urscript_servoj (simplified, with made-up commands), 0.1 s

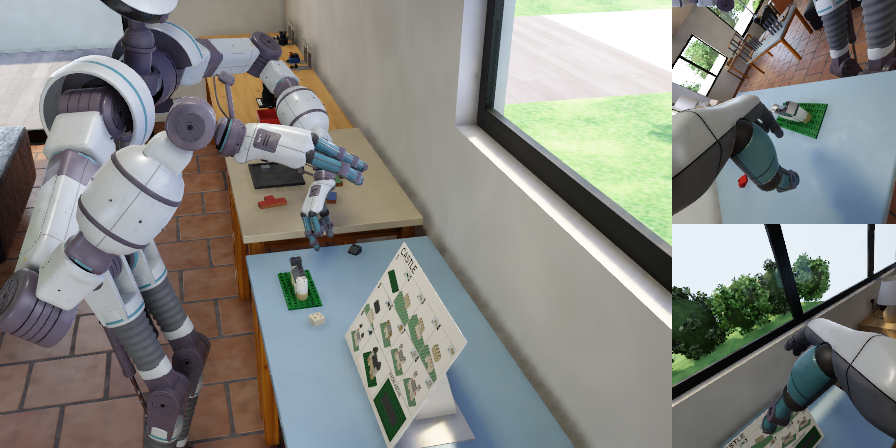R joints 19 61 32 126 -109 72 -111, 574 -440 630, 49 63 -61, 85 -52 14, 119, tips 21 -14 152, 30 130 154, 6 130 155. L joints 77 73 -102 118 105 -33 -88, 447 247 103, 28 -10 -96, 27 96 -2, 46, tips 21 -13 153, 21 -103 155, 8 -55 93. Torso joints 546. Base. Camera 771 -1630 1135, -13 88 -46, 99 15 0
right: servoj([0.3342, 1.0654, 0.5530, 2.2032, -1.9101, 1.2597, -1.9288])
right: rq_move(0)
right: set_thumb([0.021, -0.014, 0.152])
right: set_index([0.030, 0.130, 0.154])
right: set_middle([0.006, 0.130, 0.155])
left: servoj([1.3374, 1.2745, -1.7812, 2.0602, 1.8364, -0.5727, -1.5414])
left: rq_move(157)
left: set_thumb([0.021, -0.013, 0.153])
left: set_index([0.021, -0.103, 0.155])
left: set_middle([0.008, -0.055, 0.093])
set_torso([0.546])
set_base([0.000, 0.000, 0.0000])

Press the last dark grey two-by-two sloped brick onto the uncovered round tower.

left: servoj([1.3403, 1.2815, -1.7869, 2.0415, 1.7840, -0.5320, -1.3649])
left: set_middle([0.009, -0.055, 0.092])
set_base([0.000, 0.000, 0.0001])
